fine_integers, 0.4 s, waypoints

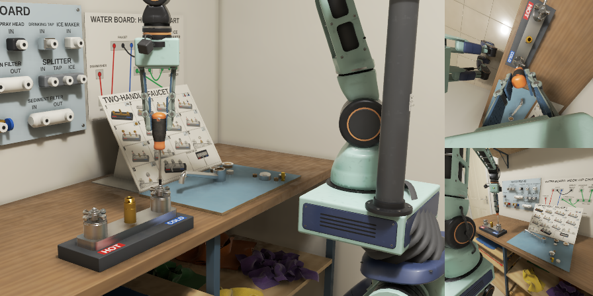R 415 237 257, 0 0 -100, 78 62 0, 31. Base. Camera -403 1182 467, 55 -81 -21, -82 -57 1
41530,23704,25707,-13662,-28261,51,3107,0,0,0

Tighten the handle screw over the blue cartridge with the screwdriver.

41716,23897,25305,-22741,-21645,94,0,-14,-15,-1
